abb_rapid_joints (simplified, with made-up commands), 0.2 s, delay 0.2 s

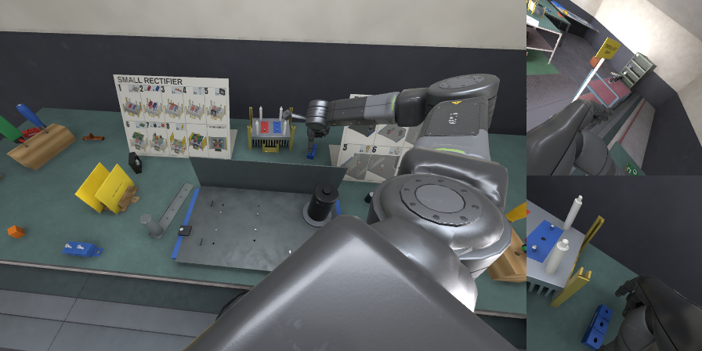R joints 74 80 -103 93 -137 61 -88, 390 -578 61, -7 -4 -100, 53 -85 0, 61, tips 15 -5 124, 15 99 126, 6 44 74, -10 40 66, -22 39 60. L joints 5 132 19 124 -115 78 -5, 428 416 581, 95 6 -30, 10 -99 10, 96, tips 15 12 123, 21 -106 124, 4 -106 125, -13 -107 122, -28 -104 102. Torso joints 390. Base. Head -39 53. Camera 38 -40 628, 48 -39 -79, -63 -78 0
T_ROB_R: MoveAbsJ [73.5,80.1,-102.5,93.2,-137.1,61.0,-88.1], v10, fine, tool0;
T_ROB_R: g_MoveTo 60.8;
T_ROB_R: Set_thumb [14.8,-4.6,124.5];
T_ROB_R: Set_index [15.3,98.5,125.5];
T_ROB_R: Set_middle [6.4,43.8,73.8];
T_ROB_R: Set_ring [-9.9,40.1,65.7];
T_ROB_R: Set_little [-21.5,38.9,59.8];
T_ROB_L: MoveAbsJ [5.2,132.4,19.3,123.5,-114.9,78.3,-4.6], v10, fine, tool0;
T_ROB_L: g_MoveTo 96.0;
T_ROB_L: Set_thumb [15.0,12.0,123.1];
T_ROB_L: Set_index [21.1,-105.7,124.2];
T_ROB_L: Set_middle [3.9,-106.2,125.3];
T_ROB_L: Set_ring [-12.6,-106.9,121.5];
T_ROB_L: Set_little [-28.2,-104.4,102.2];
Set_torso [390.1];
Set_base [0.0,0.0,0.0];
Set_head [-38.9,52.6];

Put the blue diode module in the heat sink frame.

T_ROB_R: MoveAbsJ [73.4,80.1,-102.6,93.5,-137.2,61.1,-87.8], v10, fine, tool0;
T_ROB_R: g_MoveTo 60.1;
T_ROB_R: Set_thumb [14.8,-4.5,124.5];
T_ROB_R: Set_middle [6.4,43.8,73.9];
T_ROB_R: Set_ring [-9.9,40.2,65.8];
T_ROB_R: Set_little [-21.3,38.8,59.8];
T_ROB_L: Set_thumb [15.0,11.9,123.1];
Set_base [0.1,0.0,0.0];
